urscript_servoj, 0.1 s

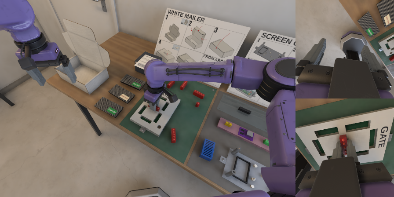R joints 102 30 70 98 -55 -90 41, 497 -85 856, 0 0 -100, 77 -63 0, 15. L joints 154 29 25 94 -11 -89 51, 515 254 1048, 0 0 -100, 0 -100 0, 94. Torso joints 686. Base. Camera 125 -9 1395, 61 -8 -79, -12 -99 0
servoj([1.7760, 0.5186, 1.2265, 1.7021, -0.9637, -1.5632, 0.7117]) # right
rq_move(214) # right
servoj([2.6825, 0.5086, 0.4449, 1.6363, -0.1943, -1.5533, 0.8928]) # left
rq_move(0) # left
set_torso([0.686])
set_base([0.000, 0.000, 0.0000])

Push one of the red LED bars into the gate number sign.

rq_move(163) # right
set_base([0.000, 0.000, -0.0006])
